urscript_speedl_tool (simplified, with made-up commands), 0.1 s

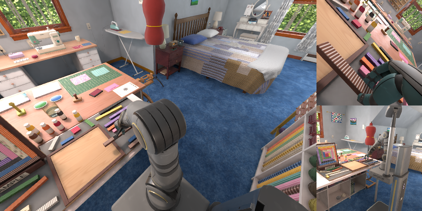R -213 595 394, 3 100 -2, -73 4 68, 18, tips 13 25 104, 20 55 105, 6 55 105. Base. Camera 670, 0 70 72, 100 0 0

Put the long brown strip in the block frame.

speedl(in_tool([0.168, -0.012, -0.006, 0.03, 0.00, -0.01]), a=5)
rq_move(245)
set_thumb([0.000, 0.000, 0.000])
set_index([0.000, 0.000, 0.000])
set_middle([0.000, 0.000, 0.000])
set_base([0.000, 0.000, 0.00])
